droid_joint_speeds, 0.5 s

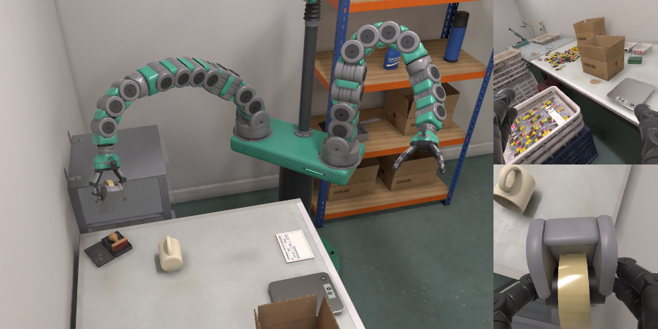R joints 32 17 -8 10 32 24 -2, 824 -369 236, 38 24 -89, 87 -41 26, 52, tips 0 -35 145, 12 34 146, -12 34 147. L joints 95 0 13 36 62 18 -60, 327 570 368, 94 12 -31, 3 -96 -27, 126, tips 0 75 145, 12 -74 147, -12 -74 147. Camera 1740 716 1360, -70 -40 -60, -49 87 -1

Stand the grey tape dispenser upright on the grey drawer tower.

[0.10, -0.17, -0.05, 0.20, -0.18, -0.11, -0.74, 0.71, 0.000, 0.000, 0.000, 0.000, 0.000, 0.000, 0.000, 0.000, 0.000, 0.00, 0.00, 0.00, 0.00, 0.00, 0.00, 0.00, 0.00, 0.000, 0.000, 0.000, 0.000, 0.000, 0.000, 0.000, 0.000, 0.000]
